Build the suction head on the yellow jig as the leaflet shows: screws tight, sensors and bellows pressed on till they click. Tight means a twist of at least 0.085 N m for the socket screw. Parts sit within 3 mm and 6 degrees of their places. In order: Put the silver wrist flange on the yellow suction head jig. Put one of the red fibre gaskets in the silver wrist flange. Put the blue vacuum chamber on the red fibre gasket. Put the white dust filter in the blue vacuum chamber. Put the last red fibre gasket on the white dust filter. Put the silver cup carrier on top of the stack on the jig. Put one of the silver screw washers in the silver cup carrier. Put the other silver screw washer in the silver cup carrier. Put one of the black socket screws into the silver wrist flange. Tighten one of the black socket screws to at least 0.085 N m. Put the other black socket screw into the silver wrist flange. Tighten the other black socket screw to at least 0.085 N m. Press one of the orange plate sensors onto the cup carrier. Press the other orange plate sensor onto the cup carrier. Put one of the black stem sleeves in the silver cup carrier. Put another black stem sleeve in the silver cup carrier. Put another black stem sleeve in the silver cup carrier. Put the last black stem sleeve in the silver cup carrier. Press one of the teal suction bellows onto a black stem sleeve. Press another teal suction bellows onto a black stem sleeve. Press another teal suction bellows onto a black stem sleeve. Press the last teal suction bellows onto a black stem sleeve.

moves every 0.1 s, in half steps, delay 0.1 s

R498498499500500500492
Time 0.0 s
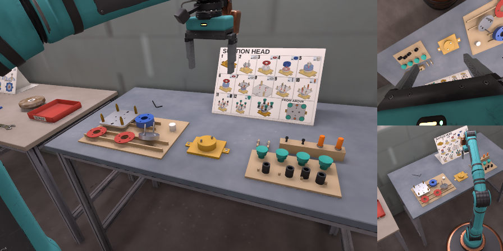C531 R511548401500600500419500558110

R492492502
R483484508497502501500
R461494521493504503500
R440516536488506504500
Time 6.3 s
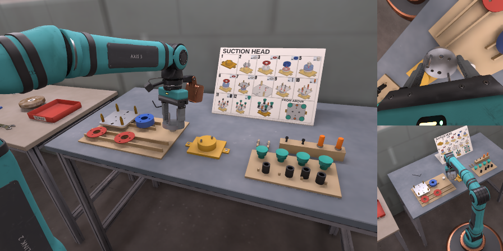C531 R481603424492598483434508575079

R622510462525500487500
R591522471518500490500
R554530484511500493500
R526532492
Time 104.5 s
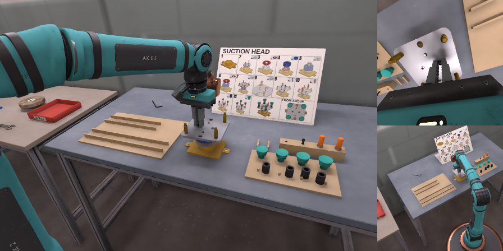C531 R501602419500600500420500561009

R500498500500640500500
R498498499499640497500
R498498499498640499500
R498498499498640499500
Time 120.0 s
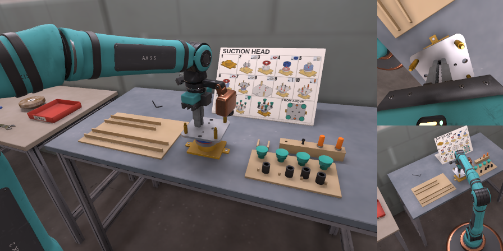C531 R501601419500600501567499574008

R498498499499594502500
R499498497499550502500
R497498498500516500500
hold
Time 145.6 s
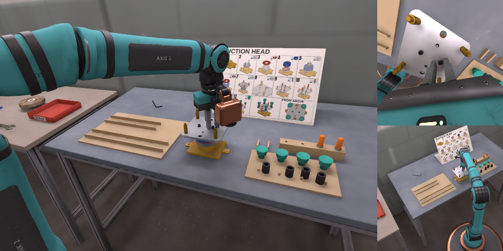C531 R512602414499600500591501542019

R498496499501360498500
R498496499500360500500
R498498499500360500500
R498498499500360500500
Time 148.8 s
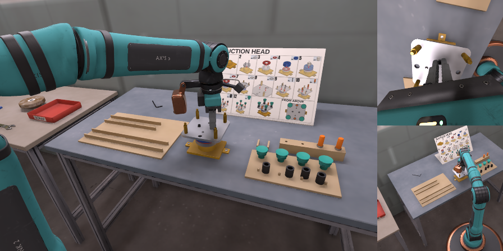C531 R512601414500600500488500401009

R499498497500640500500
R499498497500642500500
R499498497500642500500
R498498496500642500500
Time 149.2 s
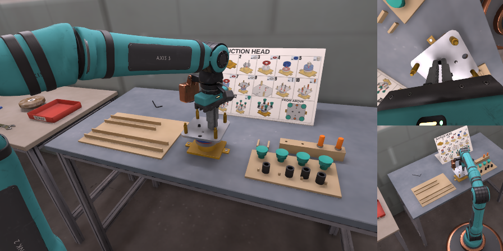C531 R512601414500600500419500442009

R498498496500640500500
R498498496500640500500
R498498496498640499500
R498498496498640499500
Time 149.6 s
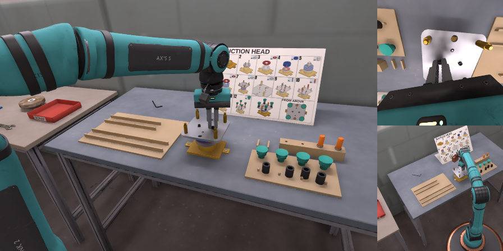C531 R512601414500600501401500511009

R498498496498640499500
R498498496500642500500
R498498496500642500500
R498498496499642502500
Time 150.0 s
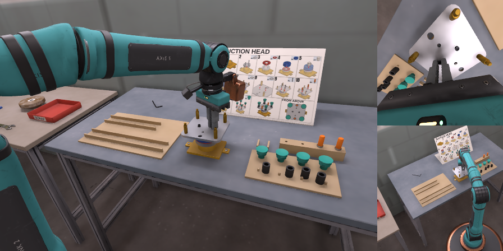C531 R513601414500600501450500586009

R498498496499640502500
R497498498499640502500
R497498498497640501500
R497498498497640501500
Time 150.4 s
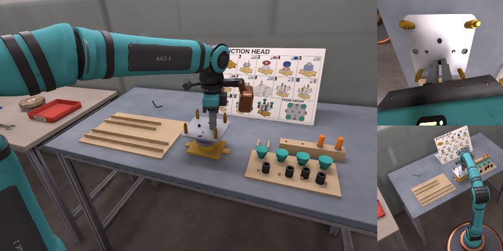C531 R513602414500600501530499595009

R497498498499640502500
R497498498500640500500
R497498498500640500500
R497498498499640502500
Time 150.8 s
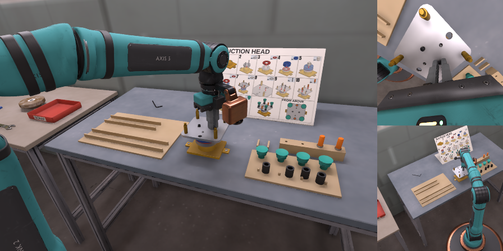C531 R513602414500600500586500551009

R498498499499640502500
R498496499499632502500
R498496499500594500500
hold
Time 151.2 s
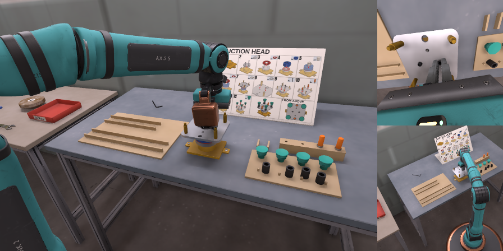C531 R512602414500600500592500461009

R498496499502516501500
hold
hold
R498496499500454500510
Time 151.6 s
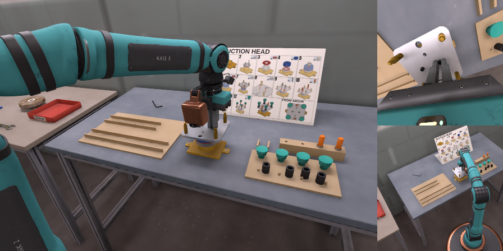C531 R512602414500600500582500442009

R498496499500406500500
R498498499500370500500
R498500499500362500500
R498498499501360498500
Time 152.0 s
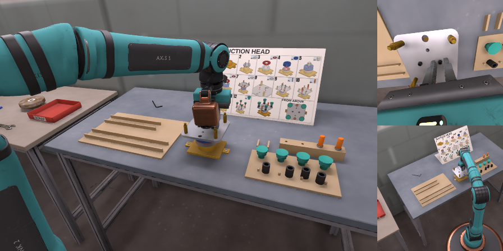C531 R512601414499600500598501481019

R498498499501360498500
R498498499501360498500
R498498499500360500500
R498498499500360500500
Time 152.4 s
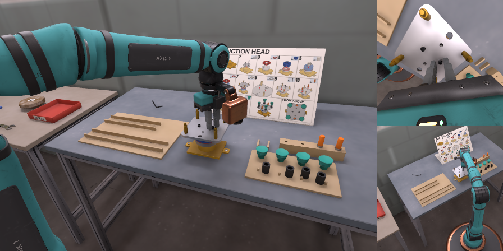C531 R512602414500600500580500559019

R498496499500360500500
R498498499501360498500
R498498499501360498500
R498498499500360500500
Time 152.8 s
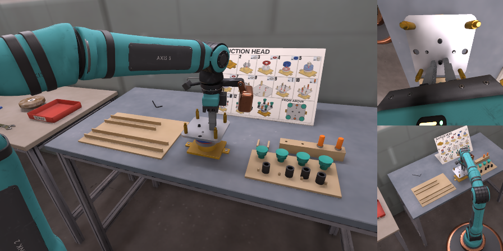C531 R512601414500600500510500600019

R498496499500360500500
R498498499502360501500
R499498497502360501500
R499498497502360501500
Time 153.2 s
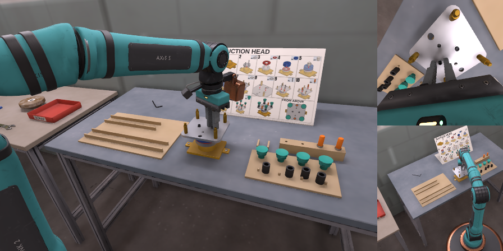C531 R512601414500600499441501581019

R498498499500362500500
R498498499500362500500
R498498499500360500500
R498496499500360500500
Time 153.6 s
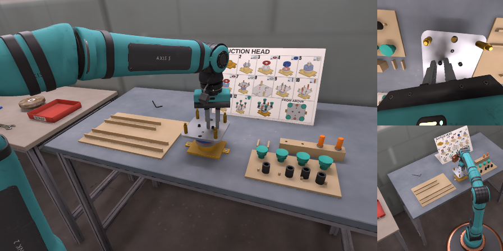C531 R512602414500600500400500501019

R498496499500360500500
R498496499500360500500
R498498499500360500500
R498498499499360502500
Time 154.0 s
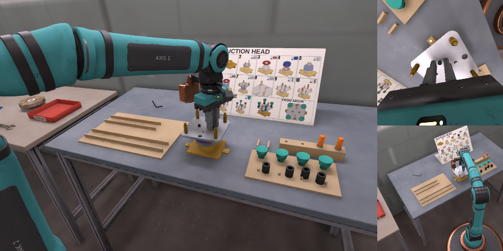C531 R512601414500600500432500426019

R498498499499360502500
R498498499500360500500
R498498499500368500500
R498498499500408500500
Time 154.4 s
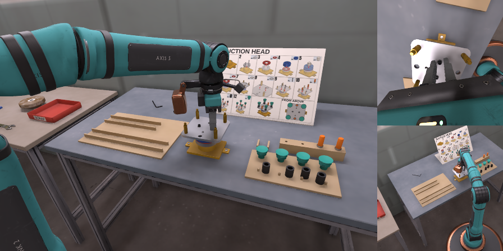C531 R512601414500600500499500400019

R498498499500452500500
hold
hold
hold
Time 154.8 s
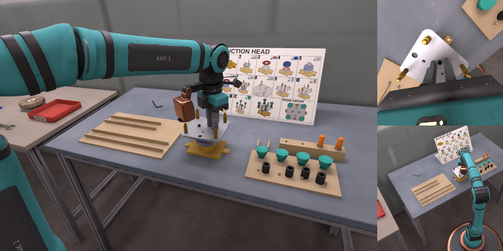C531 R512602414500600500549500413019

hold
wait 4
R498498499500546500481
R498498499500592500500
R498498499500628500500
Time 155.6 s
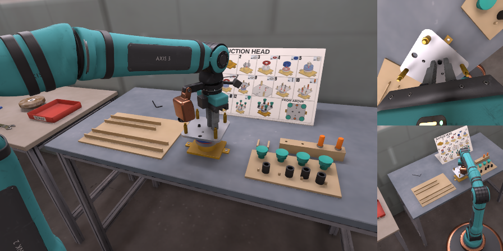C531 R512602414500600500544500410017

R499498497500638500500
R499498497500640500500
R499498497500640500500
R499498497500640500500
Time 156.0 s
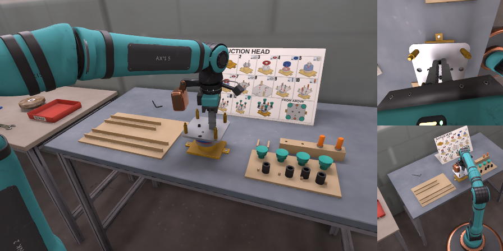C531 R512602414500600500468500405009

R499498497500640500500
R499498497500640500500
R498498496500640500500
R498498496500640500500
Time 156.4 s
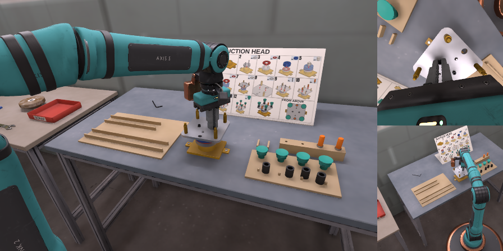C531 R512602414500600500408500460009

R498498496500640500500
R498498496498640499500
R498498496497640501500
R498498496499640502500
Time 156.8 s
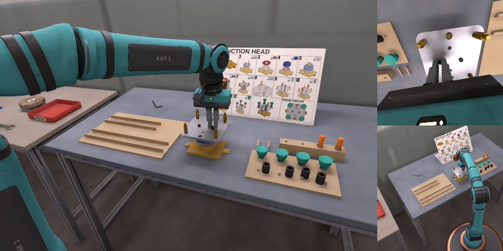C531 R513602414500600501409500541009

R496498495500640500500
R496498495500640500500
R495498497497640501500
R495498497499640502500
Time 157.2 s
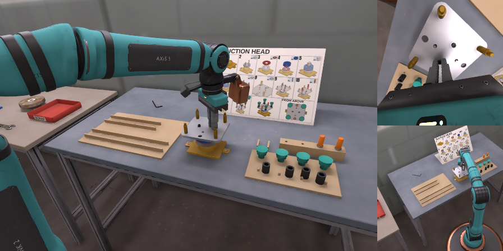C531 R513602414500600501469499595009

R497498498499640502500
R497498498499640502500
R497498498499640502500
R497498498499640502500
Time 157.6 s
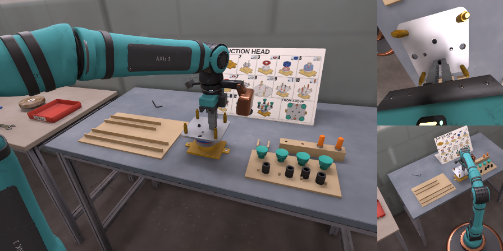C531 R513602414500600501540499592009

R497498498499640502500
R496498500499640502500
R496498500499640502500
R496498500499640502500
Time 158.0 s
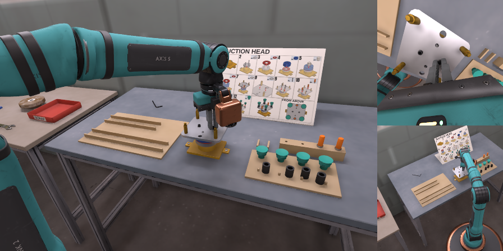C531 R512602414500600500598499522009

R498498499499632502500
R498498499500594500500
hold
R498498499502516501500
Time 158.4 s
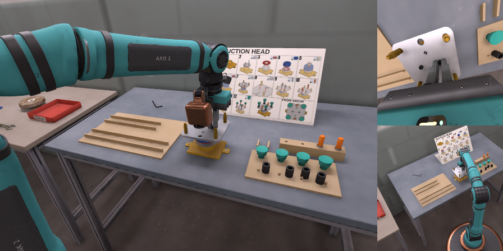C531 R512602414500600500588500453009

hold
hold
R498496499500454500510
R498496499500406500500
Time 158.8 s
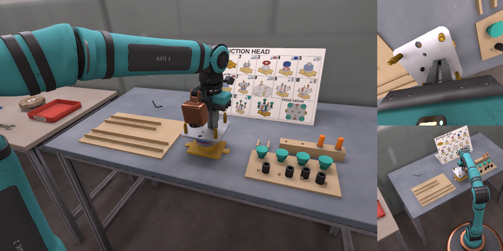C531 R512602414500600500582500442009

R498498499500370500500
R498498499500362500500
R498498499500360500500
R498498499501360498500
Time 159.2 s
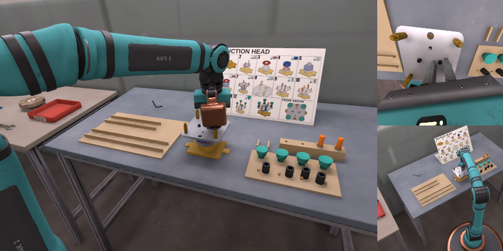C531 R512602414499600500600501501019

R498498499501360498500
R498498499501360498500
R498496499500360500500
R498498499500360500500
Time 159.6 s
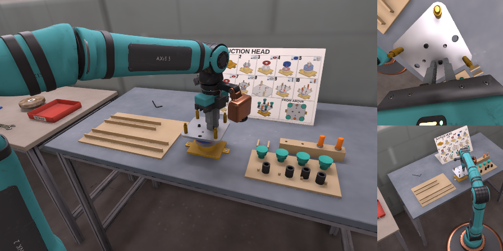C531 R512602414500600500566500575019

R498498499500360500500
R498498499500360500500
R498498499500360500500
R498498499502360501500
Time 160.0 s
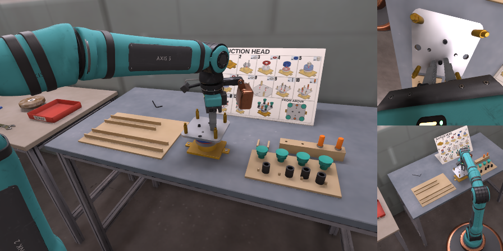C531 R512602414500600499489501599019

R498498499502360501500
R498496499502362501500
R498496499503362499500
R498498499500360500500
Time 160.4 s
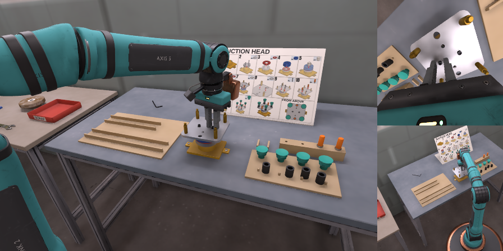C531 R512602414500600500419500559019

R498498499500360500500
R498498499500360500500
R498498499502360501500
R499498497500360500500
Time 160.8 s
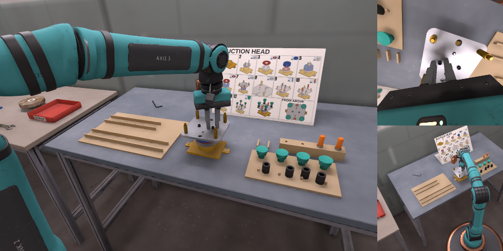C531 R512602414500600500402500480019

R498498499500360500500
R498496499500360500500
R498496499500360500500
R498498499500368500500
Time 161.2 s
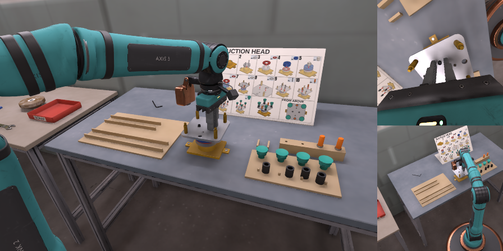C531 R512602414500600500449500414019

R498498499500408500500
R498498499500452500500
hold
hold
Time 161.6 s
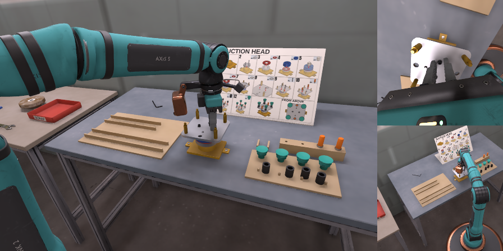C531 R512602414500600501508501400019

hold
R498498499500546500481
R498498499500592500500
R498498499500630500500
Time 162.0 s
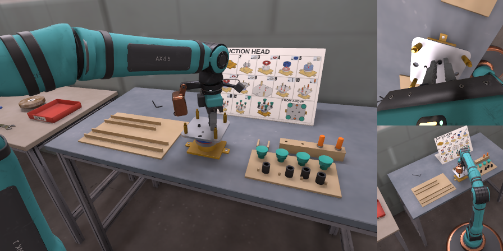C531 R512602414500600501504501400015

R499498497499640502500
R499498497499640502500
R499498497500640500500
R498498496498640499500
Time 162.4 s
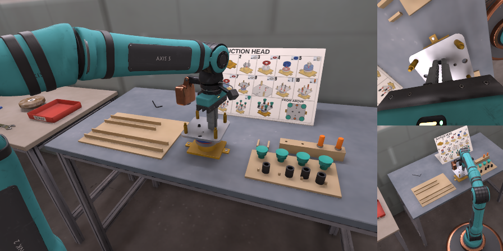C531 R512602414500600500432500426009

R498498496498640499500
R498498496500640500500
R498498496500640500500
R498498496500640500500
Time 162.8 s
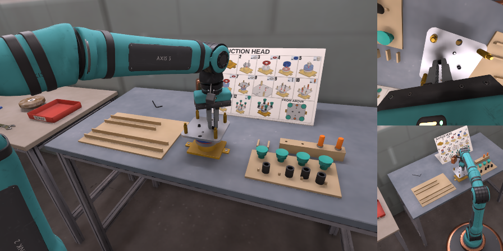C531 R512602414500600500400500500009

R498498496498640499500
R498498496498642499500
R497498498498642499500
R497498498500642500500
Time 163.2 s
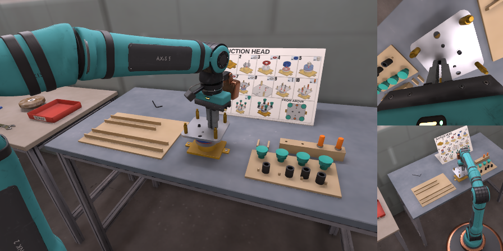C531 R512602414500600500433500574008

R497498498500640500500
R497498498500640500500
R497498498499640502500
R499498497499642502500
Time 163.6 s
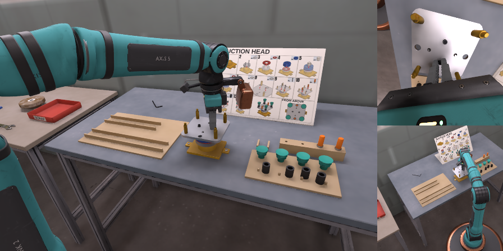C531 R512602414500600501509499600009

R499498497499640502500
R499498497498640499500
R498498496498632499500
R498498496497594501500
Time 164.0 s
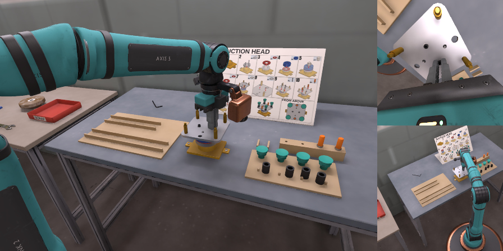C531 R512602414500600501580500560008

R498498496499550502500
R497498498
hold
hold
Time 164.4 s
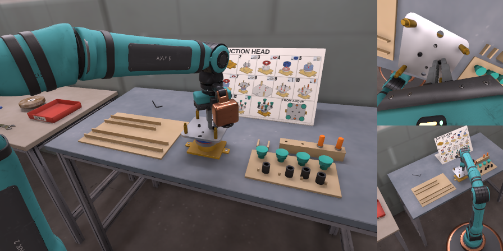C531 R512602414500600500597500523009

R497498498500514500500
R497498498500530500500
R497498498500540500500
R497498498500544500500
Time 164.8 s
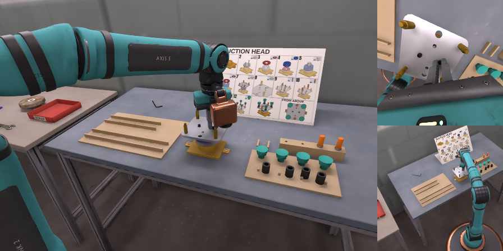C531 R512602414500600500599500516009

R498498499500544500500
R498498499500544500500
R497498501500544500500
R497498501500540500500
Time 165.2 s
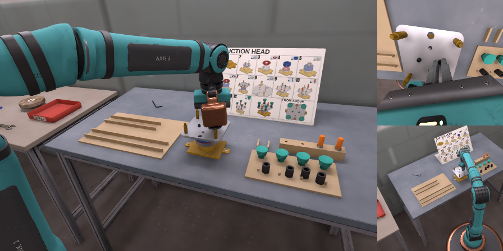C531 R512602414500600500599500489008

R498498499500528500500
hold
hold
hold
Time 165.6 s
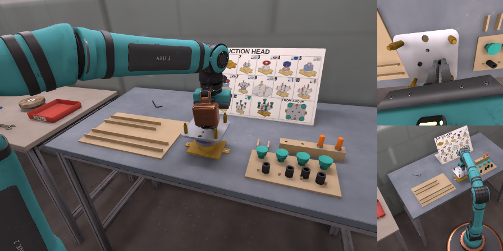C531 R512602414500600500596500471008

R498498499500500500524
hold
hold
hold
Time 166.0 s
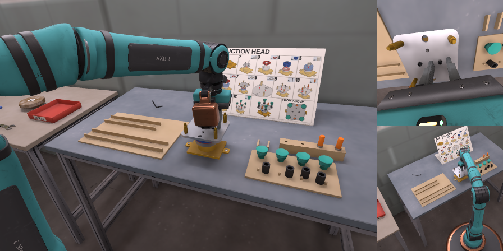C531 R512602414500600500596500471032

R498494499
R501480498
R509464496500496500500
R536454492500486500500
R568454485500476500500
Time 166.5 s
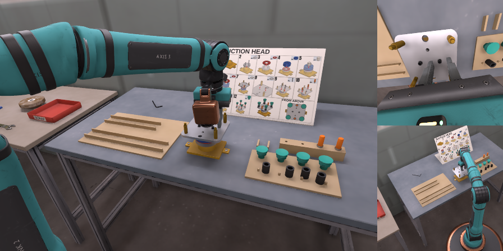C531 R513600414500600500596500471032

R610462478500462500500
R639472473500450500500
R660482469500444500500
R665490468500440500500
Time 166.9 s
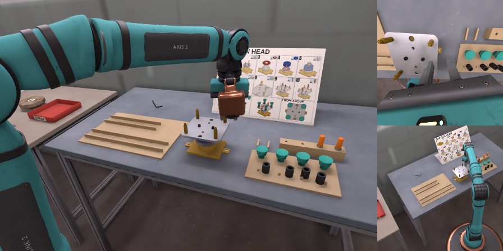C531 R525593411500600500599500486032

R668498467501440498500
R668502467501440498500
R668504467499440497500
R666506466499440497500
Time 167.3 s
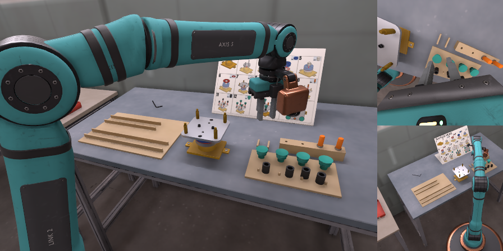C531 R557592406499600500597501526032

R661510468499442497500
R650516470501448498500
R620522477501458498500
R587528485499470497500
